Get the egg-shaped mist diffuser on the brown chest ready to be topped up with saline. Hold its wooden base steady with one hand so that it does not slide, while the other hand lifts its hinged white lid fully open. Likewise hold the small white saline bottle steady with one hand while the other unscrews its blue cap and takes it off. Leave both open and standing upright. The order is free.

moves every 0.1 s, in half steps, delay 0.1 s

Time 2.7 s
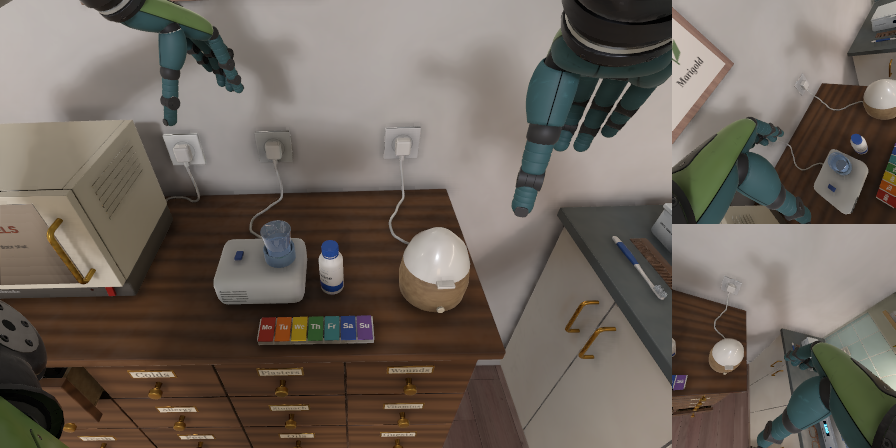C541 R541548320500600500553500585096t515488623i521606624m504606625r487607622l472604602e563539231 L454553373500600499447499415096t515512623i521394624m504394625r487393622l472396602e361537346

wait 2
L498500501
L494502502
L492504506499500498500e492508497
L490504506e490508496
L486504508497500497500e490512496
L485508511497500497500e486516497
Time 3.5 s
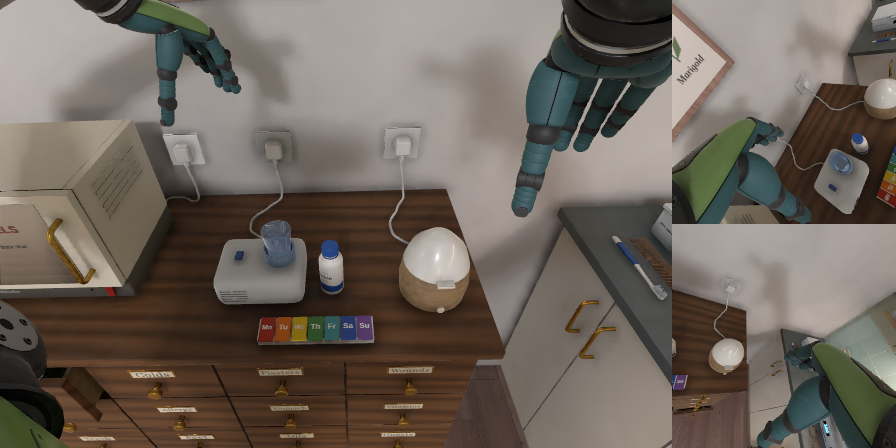C541 R541548320500600500553500585096t515488623i521606624m504606625r487607622l472604602e563539231 L452554374501600499447499415096t515512623i521394624m504394625r487393622l472396602e359538346

L483510511497500497500e485520495
L480510510497500497500e483522496
L481512512496502495500e483526496
L481516512496502495500e484530498
L481518512494504496500e485532500
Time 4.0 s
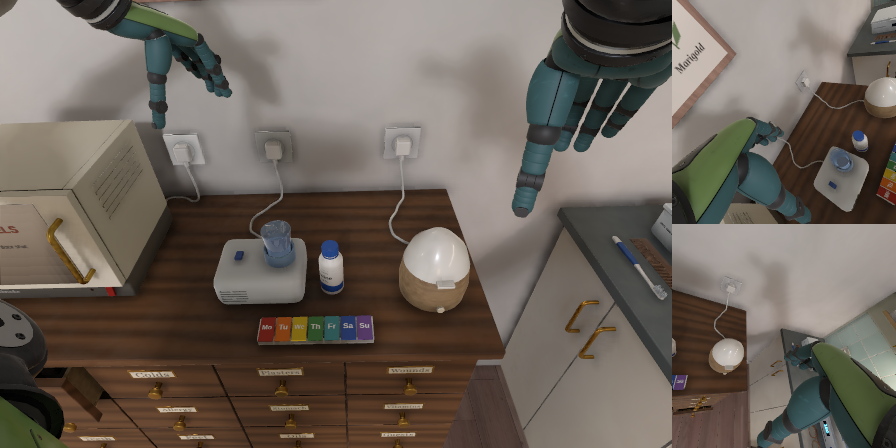C541 R541548320500600500553500585096t515488623i521606624m504606625r487607622l472604602e563539231 L447557377504600495446498416096t515512623i521394624m504394625r487393622l472396602e355544345

L485520511494506496500e487534499
L488522512495506493500e487534501
L491524510495506493500e491538504
L495524509495508493500e494538507
L500524506493512494500e498538510
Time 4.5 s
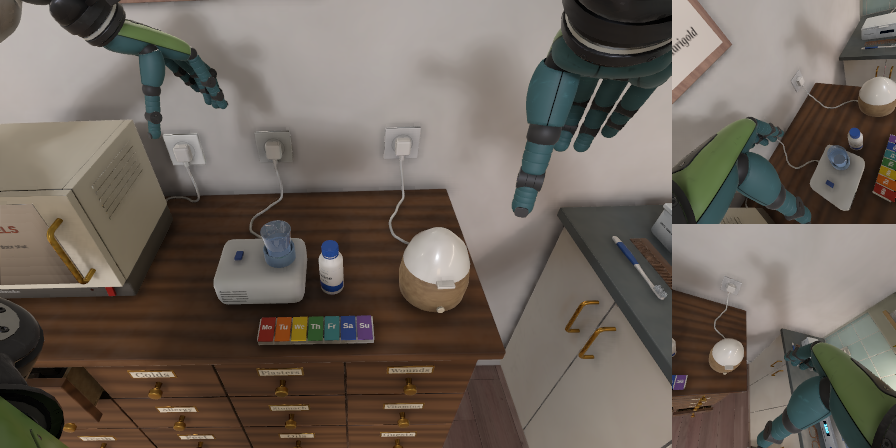C541 R541548320500600500553500585096t515488623i521606624m504606625r487607622l472604602e563539231 L444562379510599489442497419096t515512623i521394624m504394625r487393622l472396602e352554345

L504524505495514493500e501538513
L510526504496514495500e506538515
L516524502498514494500e509534516
L522522500498516494500e512534519
L524520496498518496500e515530520
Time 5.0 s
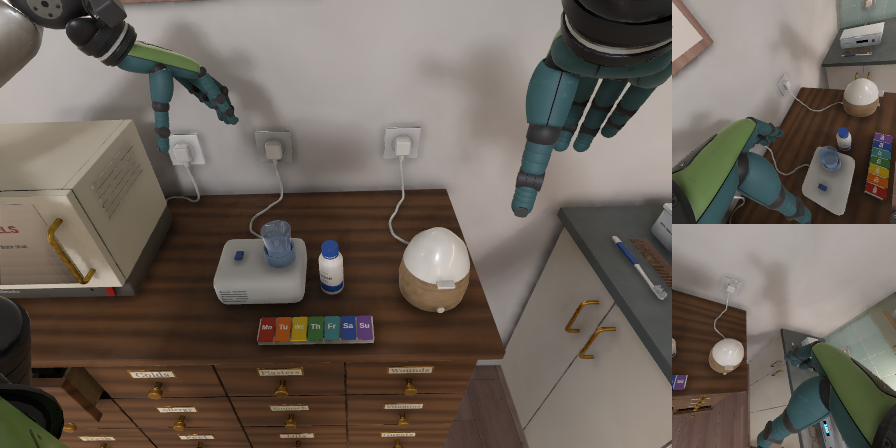C541 R541548320500600500553500585096t515488623i521606624m504606625r487607622l472604602e563539231 L446569380514598484432497427096t515512623i521394624m504394625r487393622l472396602e352564349

L526518495499520498500e517526521
L530516494501520497500e520522522
L534512492503520497500e522516521
L533510491504520498500e522510521
L535508490504520500500e524506520
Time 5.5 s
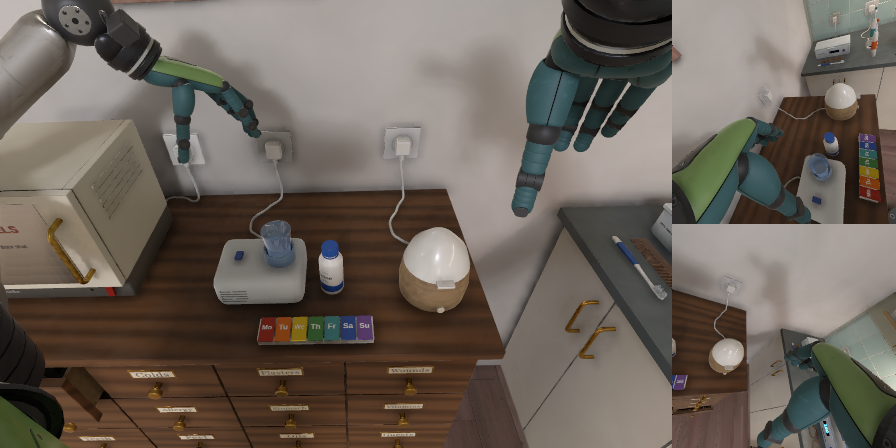C541 R541548320500600500553500585096t515488623i521606624m504606625r487607622l472604602e563539231 L454573379513597481420500440096t515512623i521394624m504394625r487393622l472396602e357570354

L533506491504518500500e523502519
L532504489506518500500
L530500488507518501500
L526500489508518503500
L525498492508516503500e518488512
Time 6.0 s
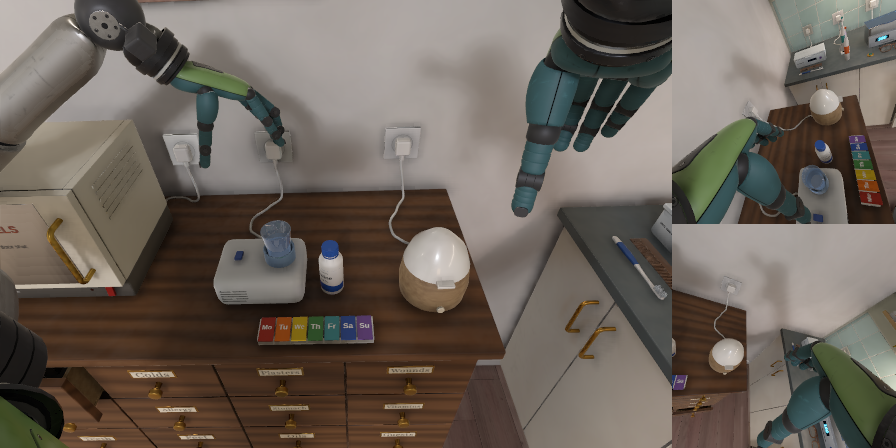C541 R541548320500600500553500585096t515488623i521606624m504606625r487607622l472604602e563539231 L463575376509598485410502457096t515512623i521394624m504394625r487393622l472396602e365570360

L523498493508514503500
L522494491510514502500
L518496492510512502500
L513498495508510503500e508484503
L510498498508508503500e505482502
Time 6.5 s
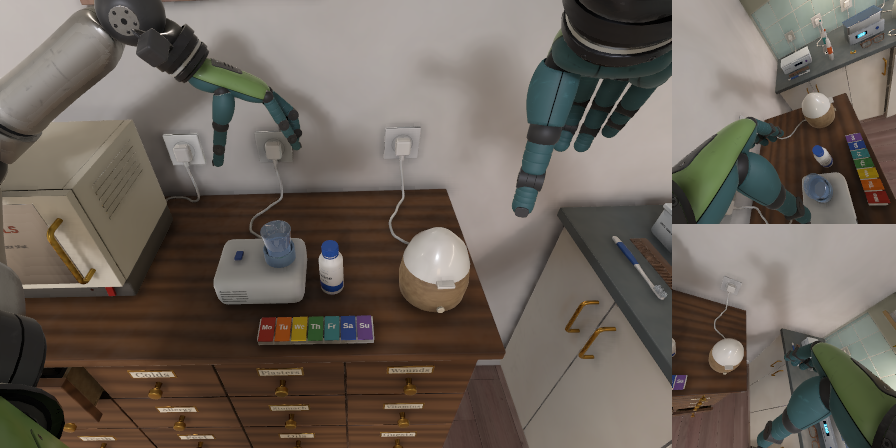C541 R541548320500600500553500585096t515488623i521606624m504606625r487607622l472604602e563539231 L468574374505599491405502468096t515512623i521394624m504394625r487393622l472396602e368568363

L510494498507506501500e505484502
L507498497505506502500e505488502
L506498498503506503500e504490500
L504498498503504503500e503492501
L504498498503502501500e503494501
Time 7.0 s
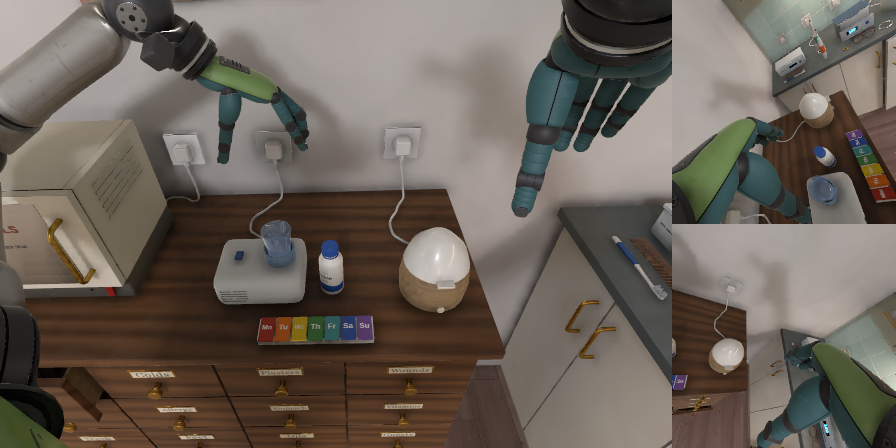C541 R541548320500600500553500585096t515488623i521606624m504606625r487607622l472604602e563539231 L470573373502600497403501475096t515512623i521394624m504394625r487393622l472396602e370564363

L502498499503502501500e500496500
hold
hold
hold
R493520509503502503500t500505501i500495501m500495500r500495500l500497502 L507510501499508498500t500495501i500505501m500505500r500505500l500503502
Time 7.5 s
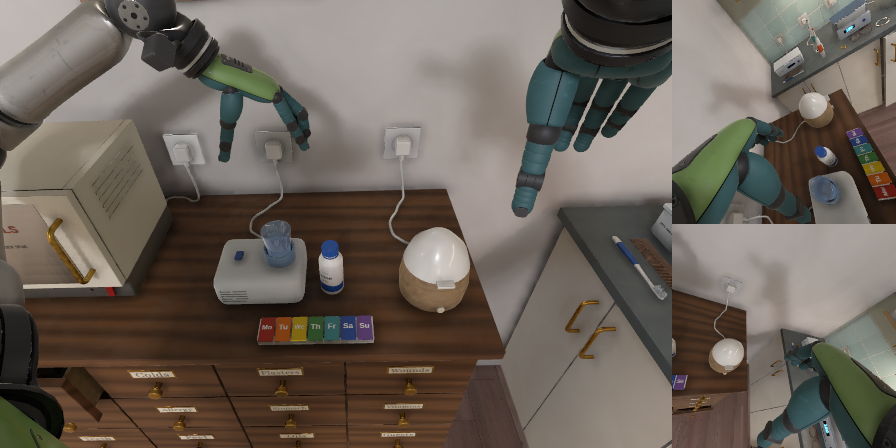C541 R541548320500600500553500585096t515488623i521606624m504606625r487607622l472604602e563539231 L470573373501600499403501476096t515512623i521394624m504394625r487393622l472396602e370562363

R484542520508502508500t500510501i500490501m500489500r500490500l500492504 L513520501499518498500t500490501i500510501m500511500r500511500l500508504
R477568529516506517500t500511501i500487501m500488500r500488500l500491504 L520530502500530500500t500489501i500513501m500512500r500512500l500509504
R473588533523508525500t500511500i500490500m500489500r500489500l501492504 L527536502500540500500t500488500i500512500m500512500r500512500l501508504
R470598532528510530500t500510501i500496500m500498500r500494500 L529540503501542497500t500488500i500511500m500512500r500512500l501506503
R468598533528510530500t500501500m500499500r500499500l500497502e523584488 L528540504501542497500t500488500i500511500m500512500r500512500l500510502
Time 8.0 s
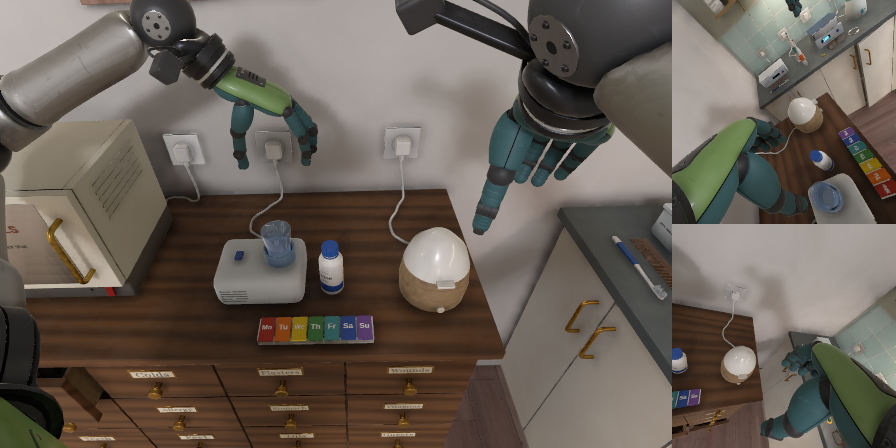C541 R536562326489599511557497582077t515501624i521591626m504593625r488593622l472595607e566550231 L475579374502600498400501497076t515499624i521409626m504407625r488407622l472405607e372562364

R466596532528510530500t500505500i500498500m500498500r500499500l500498501 L527540502499542498500t500495500i500502500m500501500r500506500
R466598534528510530500t501517499i500491500m500494500 L529542501500542500500t501484499i500507500m500503500r500505500l500507500
R465600536528510530500t500501500i500499500m500499500 L527542502502544499500t500497500i500503500m500504500l500502500
R465598536529510529500t500494500m500499500 L524540501501544497500t500493499i500505499l500502500
R463596537529510529500m500501500 L524542501499542498500t499504500i500500499e538490514
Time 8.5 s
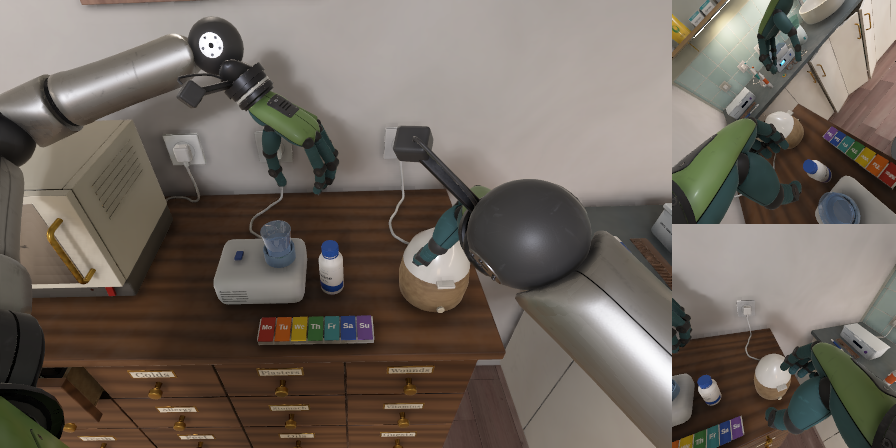C541 R526588336465586537565494576058t516514625i521585626m504589625r488590622l472591609e571575229 L482590374502600497407503537048t516482624i521421626m504418625r488419622l472417609e380561368

R462596540528510530500 L524544501499542498500i500499500
R459594543528510530500e468614507 L524542501501542497500
R457592546527510528500 L522544500502542499500
R458588550523510525500 L520544500500542500500
R458586555519508520500 L518546501499542498500
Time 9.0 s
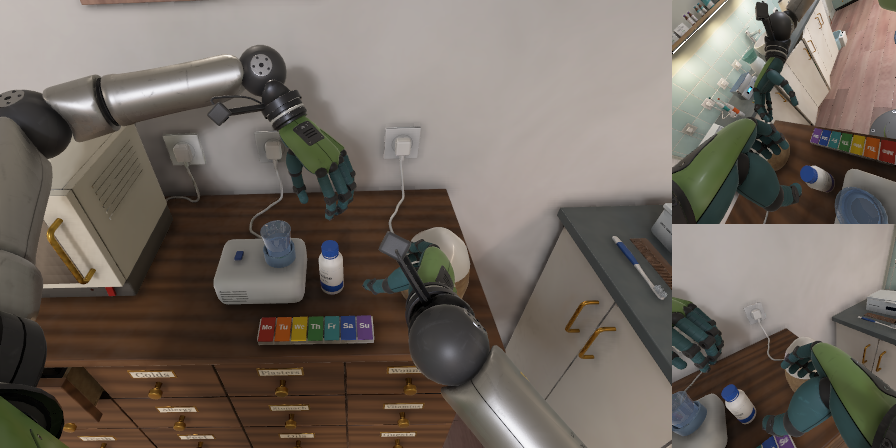C541 R514613348449561561573495568070t515505625i521589626m504589625r488590622l472591608e564606231 L489602374502600496429504570050t515485624i521420625m504420625r488420622l472418609e392560372

R458582559e438576533 L513546501501542497500
R456576560503502503500e442550544 L511546500502540499500
R465558547e455530538 L508536499500532500500
R478536531e469518524 L504524498500520500500
R489516515e484508513 L502512499500510500500
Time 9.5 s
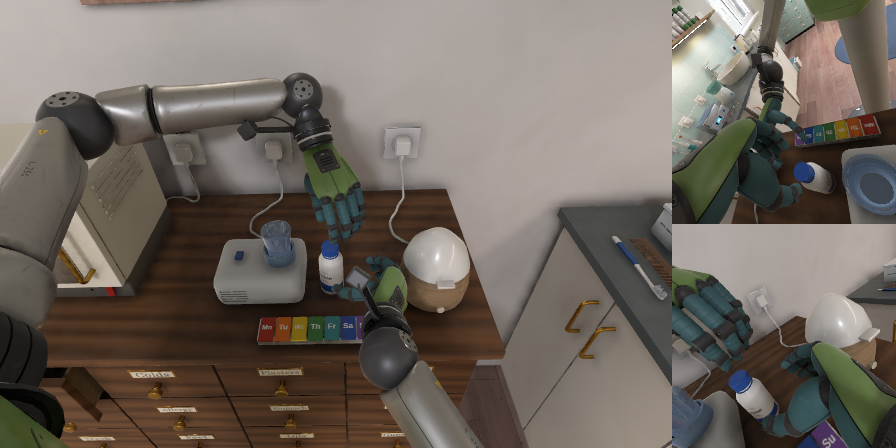C541 R502633363445550567576496565070t515505625i521589626m504590625r488590622l472591608e548625239 L492613374502600495458505591050t515485624i521420625m504420625r488420622l472418609e405562375

L500504500500504500500
L500500500
R502500499
hold
hold
R493502503t500504500i500496500m500495500r500495500l500495501 L500504500t500495500i500505500m500505500r500505500l500505500
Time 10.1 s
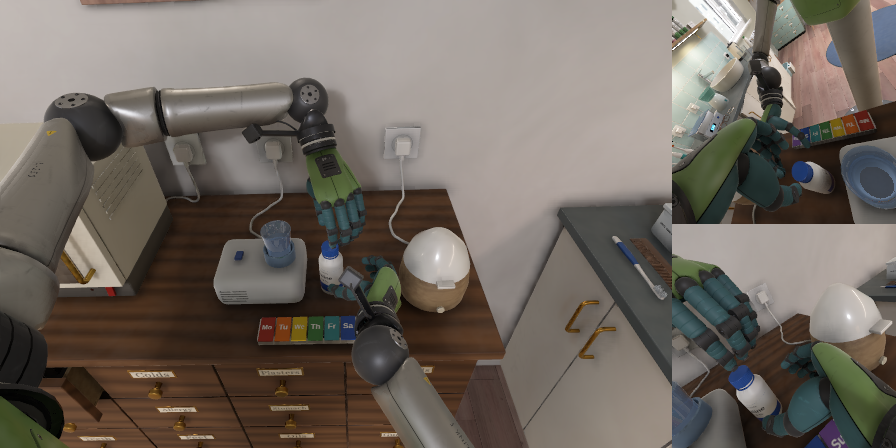C541 R501635365446550567576496565070t515505625i521589626m504590625r488590622l472591608e546626241 L492615374502600495463505593050t515485624i521420625m504420625r488420622l472418609e407563376

R484506509 L498508501
R478512516i500496500m500495500r500495500l500496500 L498514501t500498500i500501500m500501500
R474516522t500503500i500497500m500497500r500497500 L498516501t501489498i500505499m500503499
R474520526t500506500i500497500 L500518500t500497500i500502500m500501500
R474520526t499500500i500499500m500498500r500498500l500498500e473506524 L500518500t501490498i500506499m500504499e500500500
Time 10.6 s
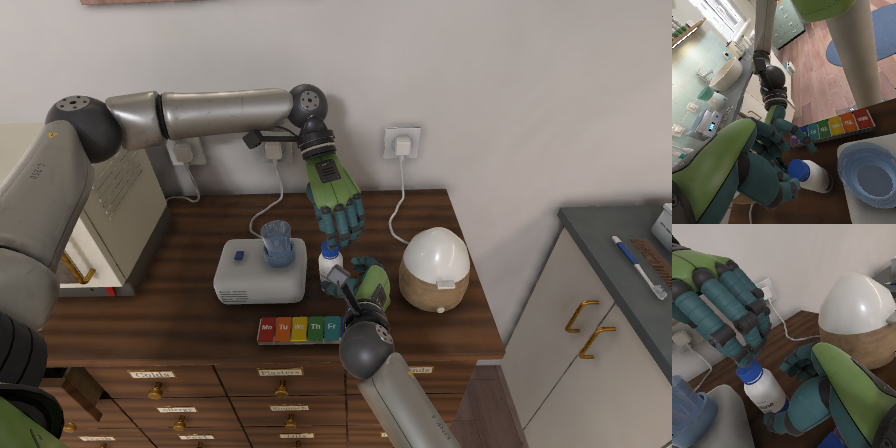C541 R496638369446550567576496565059t515509625i521584626m504583625r488584622l473585609e542628244 L492618374502600495463505593036t515477623i521427625m504425625r488425622l472423609e406564376

R480516519t500503500i500495500m500495500r500495500l500495500e482504518 L500520500t500505501i500499500m500500501e502498499
R490508513t500504500m500495500r500495500l500495500 L500518500m500499500
R494504507t500504500i500495500m500495500r500495500l500495500 L500518500
Rt500504500i500495500m500495500r500495500l500495500 L498518501
Rt500504500i500495500m500495500r500495500l500495500 L500514500
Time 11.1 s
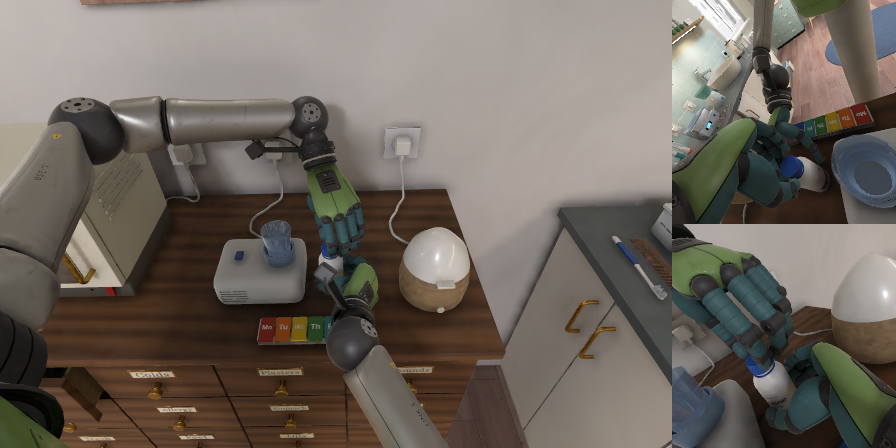C541 R492641373446550567576496565048t515515625i521578626m504577625r488578622l473579609e537629248 L492623374502600495463505593040t515480624i521426625m504425625r488425622l472423609e407565376

R502500499t500504500i500494500m500495500r500495500l500495500 L500508500
Rt500505500i500494500m500495500r500495500l500495500 L500504500
Rt500502499i500498499m500499499r500494500l500495500
Rt500514498i500494499m500498499
Rt501525494i500489497m500495498
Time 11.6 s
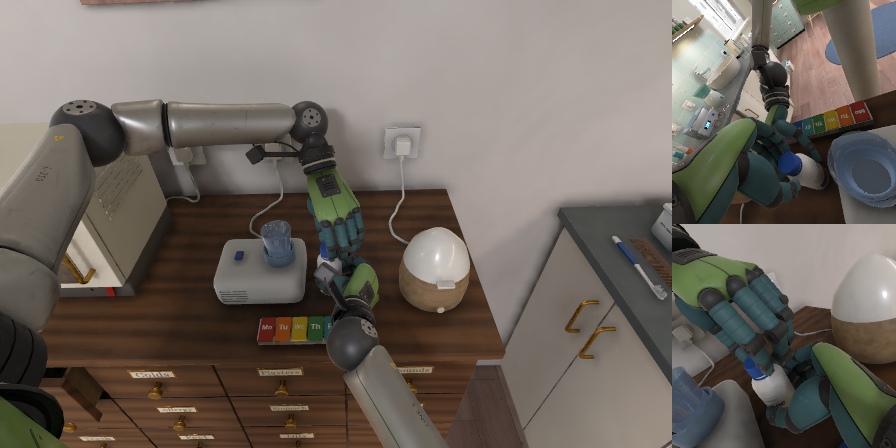C541 R492641373446550567576496565042t515516625i521573625m504573625r488569622l472571609e537629248 L492625374502600495463505593040t515481624i521426625m504425625r488425622l472423609e407565376

Rt502530492i499485497m500492498 Lt500497500i500501500m500502500r500503500l500503500
Rt502527492i499484496 L498500496t500495500i500504500m500504500r500505500l500505500
Rt503528492i499482495m500489497r500498500l500498500 L496500495t500495500m500504500r500505500l500506500
Lt500496500i500503500m500504500r500505500l500505500
Ri500481496l500499500 L499500498t500496500i500503500m500504500r500505500l500505500
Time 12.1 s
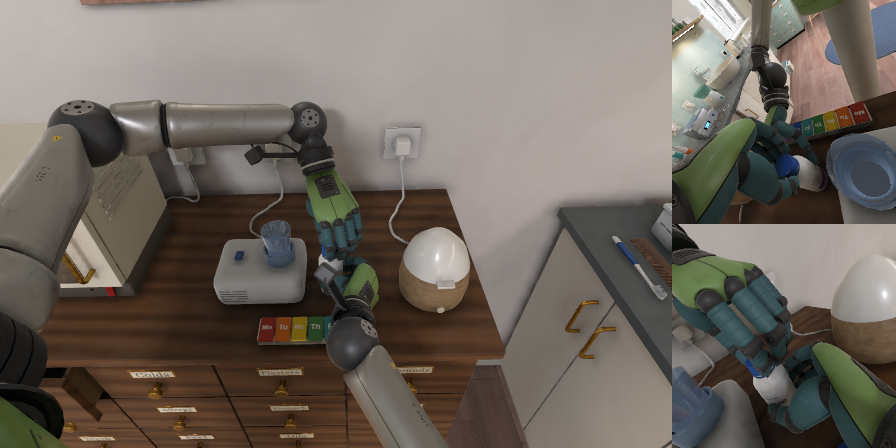C541 R492641373446550567576496565038t515520624i521574625m504573625r488567622l472569609e537629248 L491625374502600495463505593032t515476624i521430625m504429625r488430622l472429609e406566376

Rr500496499 Lt500496500i500503500m500504500r500505500l500505500
Lt500496500i500503500m500504500r500505500l500505500
Lt499501500i500503500m500499500r500505500l501505500
Rt502528492r500499499 L500500500500498500500i500504501m500499500r500505500l501505500
L500500500500484500500t501485496i500505499m500504499r500501500l500499500
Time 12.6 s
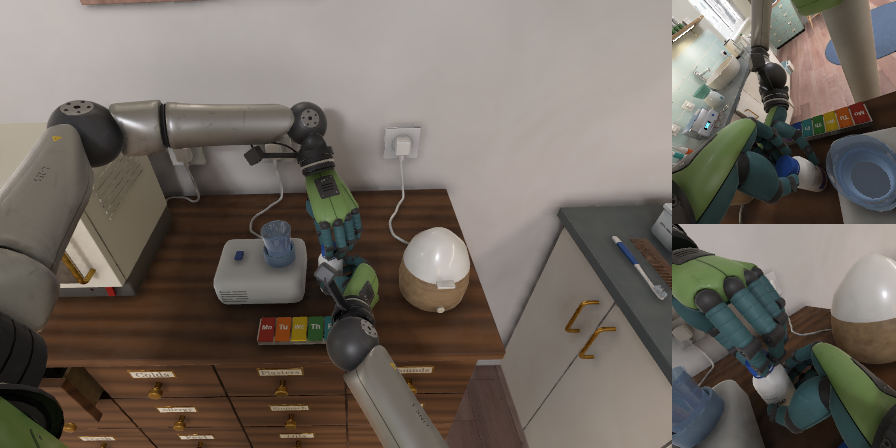C541 R492641373446550567576496565038t516520624i521574626m504573625r487566622l472568609e537629248 L491625373502600495463505593027t515474625i521433625m504432625r488438622l472437609e406566376

L500500500500468500500t503471490i500511496m500508497r500499500l500498500
L498500501500446500500t503475492i499509496m500507498r500498500
L500500500500430500500i499511496m500509497e431496486
L499498498501422497500t503477492i499513496m501510497e430494482
L500498500501422497500
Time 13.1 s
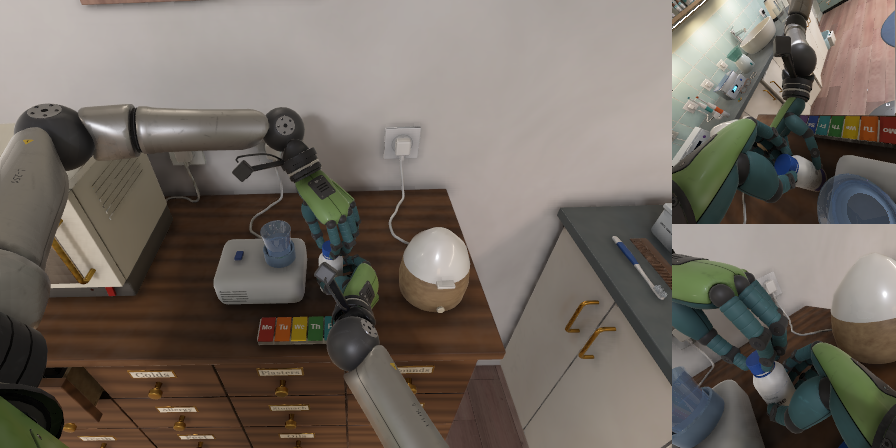C541 R492641373446550567576496565038t516520624i521574626m504573625r487566621l472568609e537629248 L491625373503600497426505567022t516469624i521433625m504431625r488438622l473436609e396566374

L500500500499424498500t502476491i499514496m501511497
L500498500499422498500t502471488i499517495m500512496
L501498497500426500500t502467485i499519493m500513495
Rt500528492i499481495m501490497 L502500499500430500500
L502500499500430500500i499520493m501515495r500501500l500501500
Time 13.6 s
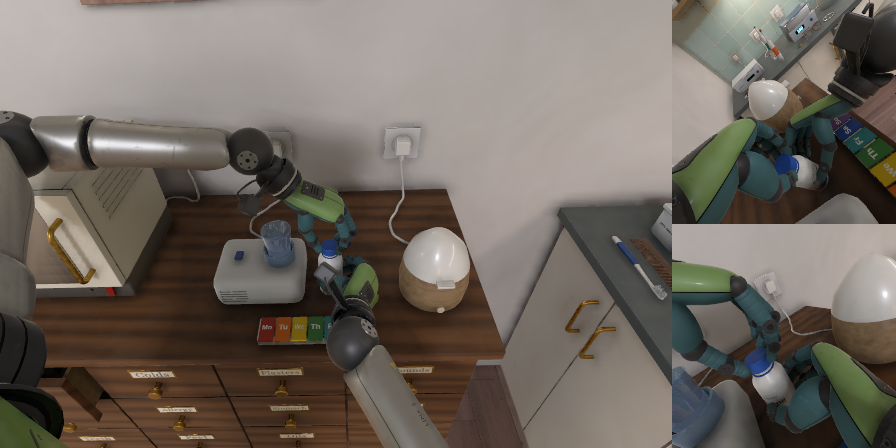C541 R492641373446550567576496565038t516520624i521574626m504573625r487565621l472568609e537629248 L491625373505600500400505503021t517468624i521434625m503431626r488438622l473436609e382566370

L500500500500430500500e501510502
L501498502499426498500
L501498502499424498500
L503498501500422500500
L504498500500420500500
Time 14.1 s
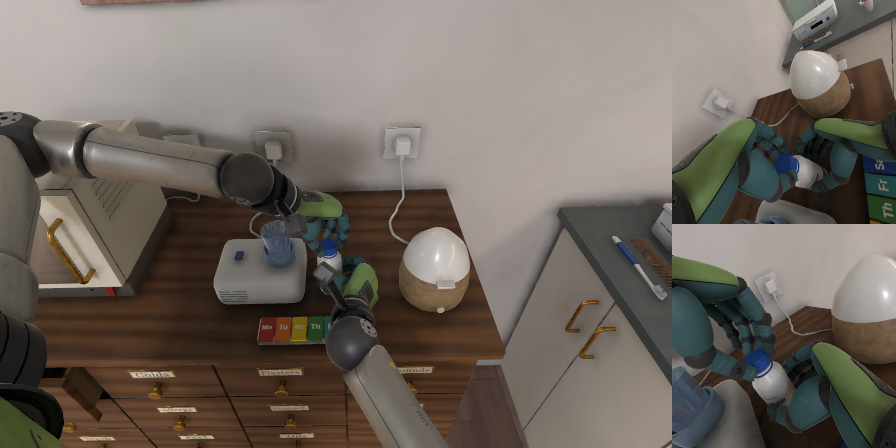C541 R492641373446550567576496565038t516520624i521574626m504573625r487566621l472568609e537629248 L491625373504600503420505440021t517468624i522434625m503431626r488438622l473437609e384566370

L503498501501418497500e580478521
L503498501502420499500
L501498502500432500500t501481494i499511497m501509497
L502498499500450500500t500498500i500501500m500501500
L500498500500470500500t500501500i500499500m500499500r500499500l500499500
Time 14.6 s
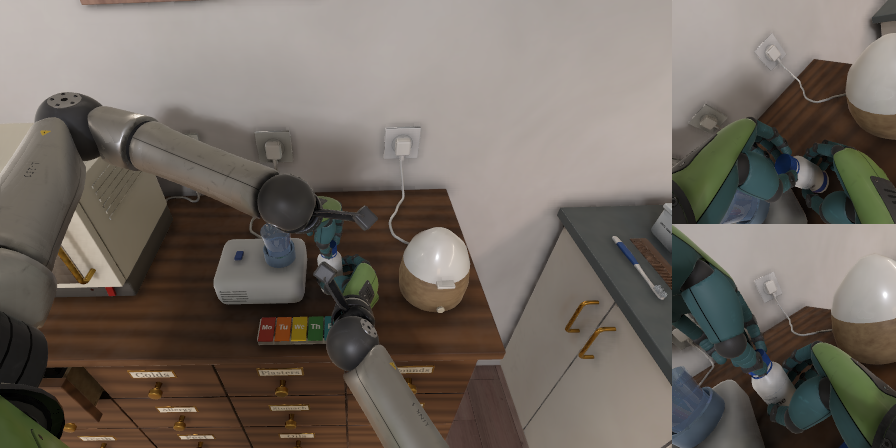C541 R492641373446550567576495565038t515520624i521573626m504573625r487566621l472568609e537629248 L492625373502600505477505403022t517469624i522433625m504431626r488438622l473437609e404562375

Lt500500499i500499500m500498500r500498500l500498500
L498500501500504500500t500501499i500498499m500498499r500497500l500497500
L498500501501524502500i500498500m500497500r500497500l500497500
L498500501501546502500t498508500i500493500m500495500r500490500l500490500e448502494
L498500501500568500500t498509500i499494500m500498499e419508488
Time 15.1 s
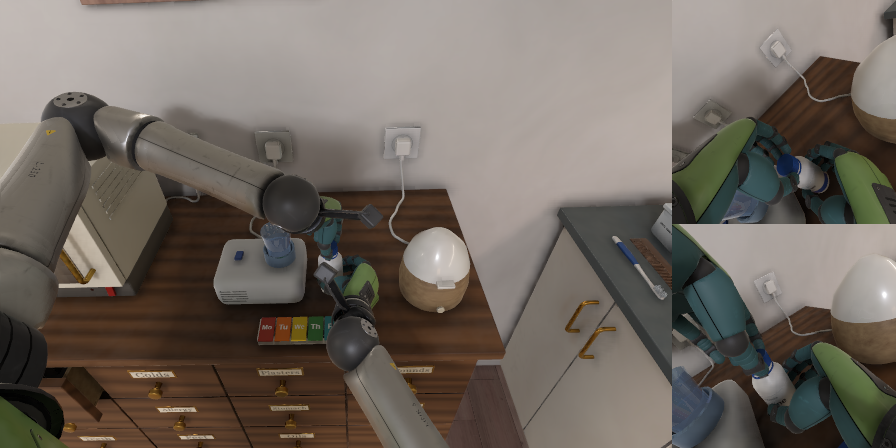C541 R492641373446550567576495565038t515520624i521574626m504573625r487566621l472568609e537629248 L492625373501600505474505404030t517473624i522430625m504428626r488435622l472433609e406562375

L496498502500584500500t497508500i499497500m500500499e405516481
L496500500500590500500t499502501i499502500
L497500499500588500500i500502500
L498502501498584501500t500498500
L498502501498580501500
